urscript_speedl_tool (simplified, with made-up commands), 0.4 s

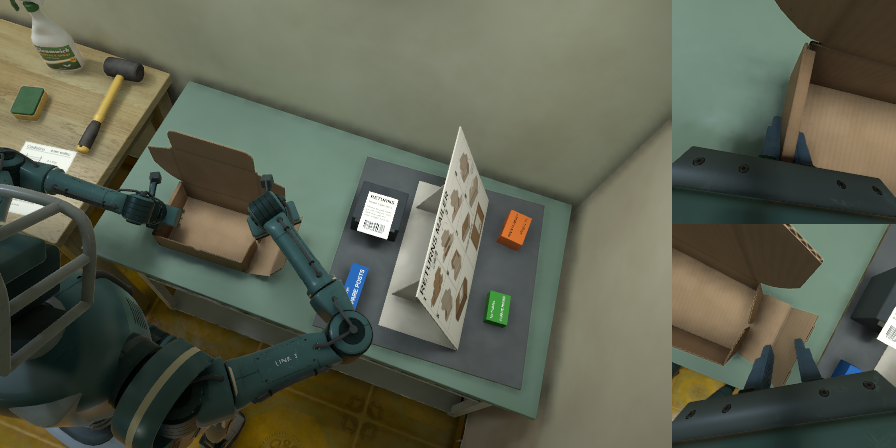R -84 1104 519, 7 96 25, 92 -16 36, 30. L -386 1238 618, 12 91 40, 95 0 -30, 10. Base. Camera 1262, 4 90 43, 100 -5 0

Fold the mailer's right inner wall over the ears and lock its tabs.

right: speedl(in_tool([-0.044, 0.104, 0.010, -0.14, 0.28, 1.24]), a=5)
right: rq_move(186)
left: speedl(in_tool([0.000, 0.000, 0.000, 0.00, 0.00, 0.00]), a=5)
left: rq_move(233)
set_base([0.000, 0.000, 0.000])
